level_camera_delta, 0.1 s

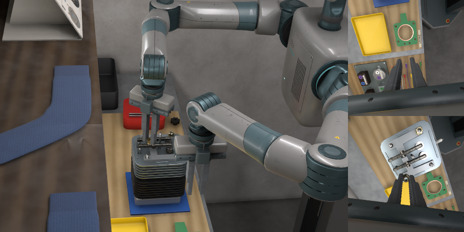R -5 1109 1430, -1 100 1, 91 1 -42, 16. L 125 1055 1150, 0 100 0, 99 0 15, 22. Base. Camera 1394, 4 58 81, 100 -6 0

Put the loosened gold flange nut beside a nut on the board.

R517476556500507500484 L500500500 B500500500
